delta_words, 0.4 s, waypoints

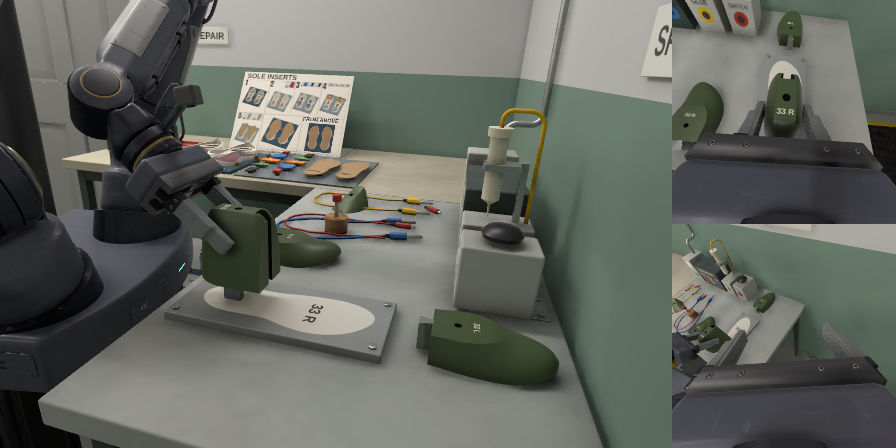R -146 -25 162, 79 54 29, 33 3 -94, 110. L -118 197 494, 73 65 -21, -27 0 -96, 53. Camera 301, 1 34 94, 100 -3 0

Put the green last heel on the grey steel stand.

R right 0 L left 1 down 6 tipaway 0 close 14
